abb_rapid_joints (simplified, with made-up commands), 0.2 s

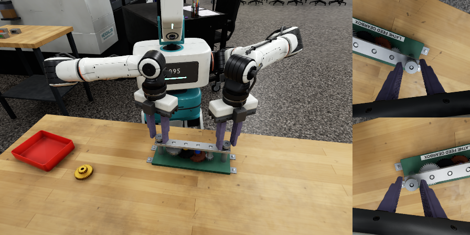R joints 114 27 -90 99 -67 98 -69, 414 -86 95, 0 0 -100, 62 79 0, 40. L joints 124 26 -109 86 120 -90 66, 479 129 96, 0 0 -100, -20 98 0, 40. Torso joints 216. Base. Camera 923 -80 568, -79 8 -61, 12 99 -2
T_ROB_R: MoveAbsJ [114.0,26.9,-89.9,98.6,-67.1,97.6,-68.6], v10, fine, tool0;
T_ROB_R: g_MoveTo 40.2;
T_ROB_L: MoveAbsJ [124.0,26.5,-109.1,86.2,120.0,-89.9,66.3], v10, fine, tool0;
T_ROB_L: g_MoveTo 39.8;
Set_torso [216.2];
Set_base [0.0,0.0,0.0];

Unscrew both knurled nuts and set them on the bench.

T_ROB_R: MoveAbsJ [117.4,26.9,-93.9,98.6,-64.6,95.0,-40.7], v80, fine, tool0;
T_ROB_L: MoveAbsJ [121.6,27.1,-105.5,85.9,117.7,-92.0,38.1], v80, fine, tool0;
